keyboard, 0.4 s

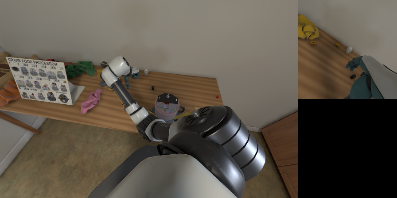R -117 506 529, -1 100 1, 27 0 96, 85, tips 15 -3 124, 23 96 126, 6 97 125, -10 40 66, -21 39 59. Base. Head -43 53. Camera 691, 0 80 61, 100 0 0

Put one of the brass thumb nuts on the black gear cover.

> a1 B 91 51 -2.3
